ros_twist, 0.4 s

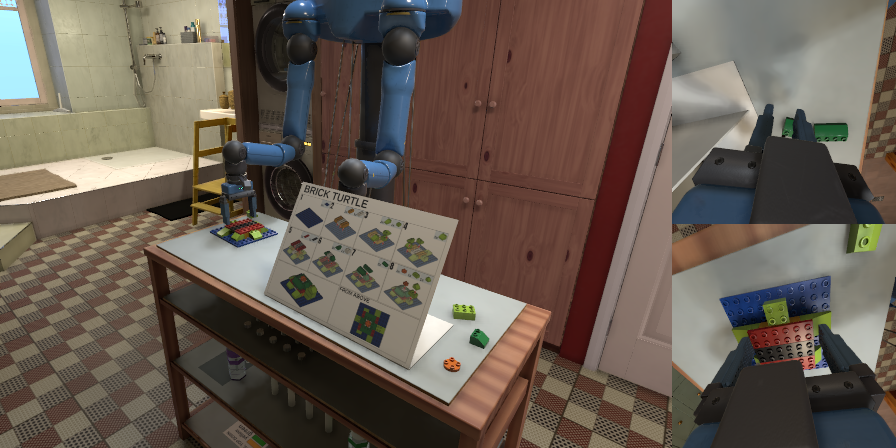R 474 -144 63, 0 0 -100, -100 9 0, 94. L 452 326 68, 0 -1 -100, -91 41 -1, 30. Base. Camera 1271 968 554, -71 -60 -36, -65 76 0

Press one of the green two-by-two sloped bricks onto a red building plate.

right_twist: {linear: {x: -0.192, y: -0.061, z: 0.027}, angular: {x: 0.00, y: -0.01, z: 0.17}}
right_gripper: {position: 0.057}
left_twist: {linear: {x: -0.006, y: 0.128, z: -0.020}, angular: {x: 0.00, y: -0.01, z: -0.19}}
left_gripper: {position: 0.030}
cmd_vel: {linear: {x: 0.000, y: 0.000}, angular: {z: 0.000}}
